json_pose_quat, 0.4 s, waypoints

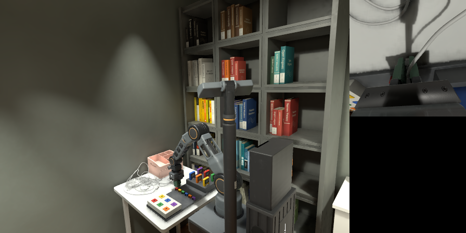R 499 -23 26, 0 0 -100, 0 -100 0, 11. Base. Camera -495 832 762, 74 -65 -18, -67 -74 -6
{"arm": {"position": [0.499, -0.023, 0.026], "rotation": [0.001, 1.000, 0.000, 0.001], "gripper": 0.011}, "base": [0.000, 0.000, 0.000]}

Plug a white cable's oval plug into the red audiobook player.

{"arm": {"position": [0.498, -0.022, 0.039], "rotation": [0.002, 1.000, 0.000, 0.000], "gripper": 0.001}}
